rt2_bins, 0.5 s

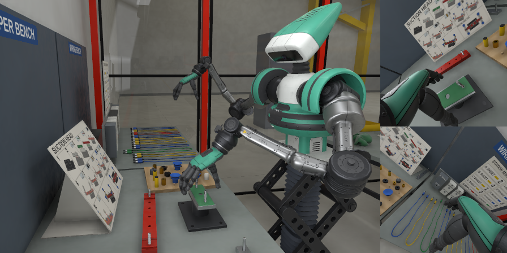R 376 -480 305, 0 0 -100, 100 0 0, 96, tips 15 -12 123, 21 106 124, 4 106 125, -13 107 122, -28 104 102. L 465 172 84, 0 0 -100, -100 -2 0, 96, tips 15 12 123, 21 -106 124, 4 -106 125, -13 -106 122, -27 -101 104. Base. Camera 687 1006 463, -21 -96 -20, -98 22 1

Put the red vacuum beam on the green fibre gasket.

0 128 128 128 128 128 128 0 128 128 128 128 128 128 128 128 128 128 128 128 128 128 128 149 130 139 128 128 125 63 128 114 129 128 140 129 128 139 128 128 138 128 128 140 134 128 128 128
